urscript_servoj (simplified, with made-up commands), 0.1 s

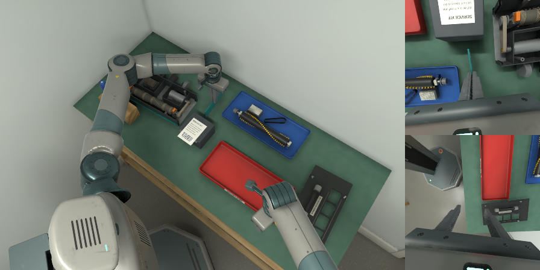R joints 114 21 -105 114 -72 76 -23, 504 -37 266, 0 0 -100, 94 34 0, 72. L joints 66 71 -75 88 82 -82 52, 560 572 67, 0 0 -100, -58 81 0, 3. Torso joints 747. Base. Camera 303 -175 1297, 10 43 -89, 93 -36 -7
right: servoj([1.9824, 0.3730, -1.8382, 1.9819, -1.2610, 1.3253, -0.3933])
right: rq_move(111)
left: servoj([1.1504, 1.2385, -1.3072, 1.5383, 1.4398, -1.4320, 0.9144])
left: rq_move(250)
set_torso([0.747])
set_base([0.000, 0.000, 0.0000])

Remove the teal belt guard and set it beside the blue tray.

left: servoj([1.1290, 1.2346, -1.3107, 1.5316, 1.4308, -1.4045, 0.9135])
left: rq_move(254)
set_base([0.000, 0.000, -0.0005])
